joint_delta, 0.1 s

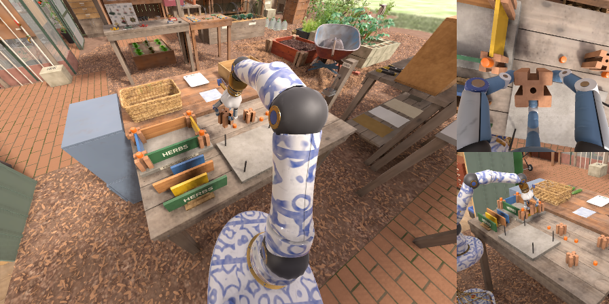R joints 0 25 10 80 7 56 90, 630 115 195, 31 22 -93, 13 -97 -19, 52, tips 0 -38 146, 33 20 146, -21 13 144. Torso joints 483. Base. Camera 17 146 643, 64 -5 -77, -7 -100 0

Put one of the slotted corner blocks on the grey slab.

R486418485603492482554485t501523492i478472487m505498498
